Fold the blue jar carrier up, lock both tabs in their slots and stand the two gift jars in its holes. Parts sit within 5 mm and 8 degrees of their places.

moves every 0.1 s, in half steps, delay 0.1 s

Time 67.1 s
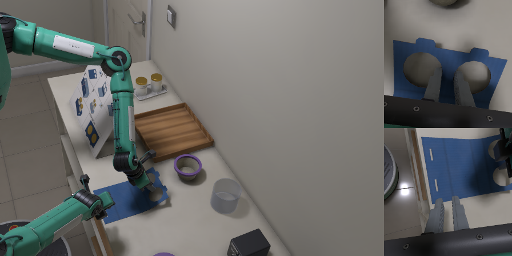C542 R453808470516582555582458539014e406720367 L491825511547585522543500410021e450716569

R505528514 L500508502495500512500
R510556525e520532540 L505522506485500535500
R513576537e523544554 L507524507478500546500
R518576539e519548559 L505522508478500544500
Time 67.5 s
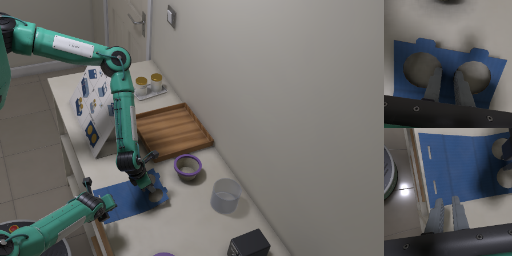C542 R456818475516582555582458540014e409725373 L492828511532593516543501410021e449717571

R510556527e512538543 L502512502483500532500
R503526512500502498500e506518522 L500504500491500515511
Re503506508
L496496498500500500500
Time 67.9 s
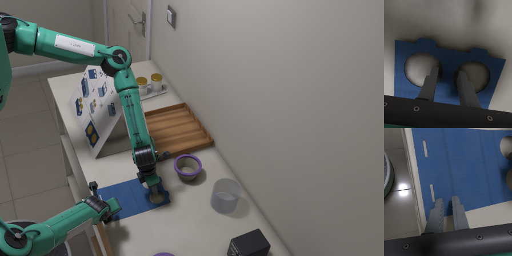C542 R457826478516582555582458539014e410730379 L493830512518598508543500410032e448718573

hold
hold
R498500502 L500502500
R498502500 L498506500
